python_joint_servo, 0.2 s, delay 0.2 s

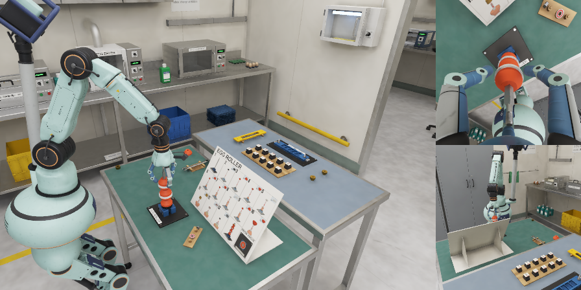R joints 34 13 118 7 41 116, 330 -228 180, 1 0 -100, -91 -42 -1, 61, tips 0 -39 147, 33 19 146, -34 20 146. Torso joints 262. Base. Camera -50 -1179 902, 49 72 -48, 83 -56 1
arm.servo_j([0.593, 0.226, 2.063, 0.130, 0.722, 2.019])
arm.gripper.move(0.061)
arm.move_thumb(0.000, -0.039, 0.147)
arm.move_index(0.033, 0.019, 0.146)
arm.move_middle(-0.034, 0.020, 0.146)
torso.move(0.262)
base.move(0.000, 0.000, 0.000)

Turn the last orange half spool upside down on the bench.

arm.servo_j([0.599, 0.171, 2.035, 0.120, 0.805, 2.027])
arm.move_index(0.034, 0.020, 0.146)
arm.move_middle(-0.033, 0.019, 0.146)
